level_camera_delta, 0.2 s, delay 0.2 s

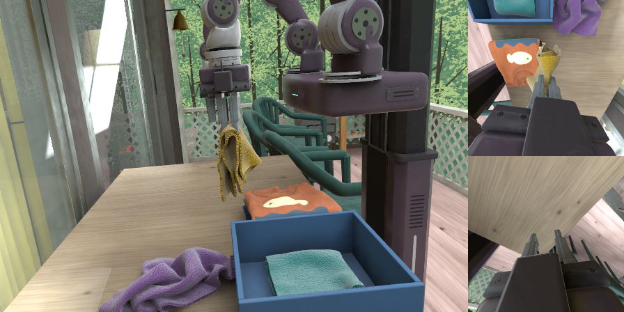R -72 189 1222, 1 100 -1, -75 1 66, 35. L -17 133 717, 1 100 -2, -99 1 13, 11. Base. Camera 373, -2 26 97, 100 8 0

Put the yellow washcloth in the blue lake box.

R500500500 L517500462500469500496 B500500500
